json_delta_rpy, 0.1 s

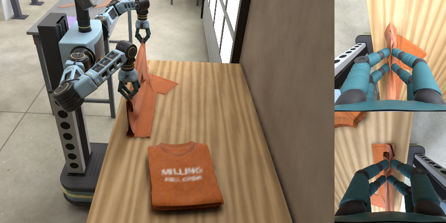R 307 -304 242, 0 0 -100, -100 0 0, 0, tips 18 -8 131, 19 7 131, -19 1 130, -19 -16 130. L 310 303 241, 0 1 -100, 100 -1 0, 0, tips 18 9 131, 19 -7 131, -19 -7 131, -19 9 131. Base. Camera 501 -1464 1018, -1 80 -60, 100 3 3

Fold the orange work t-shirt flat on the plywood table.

{"right": {"position": {"x": -2.2, "y": -0.1, "z": 3.3}}, "left": {"position": {"x": -2.1, "y": 0.4, "z": 3.7}}}
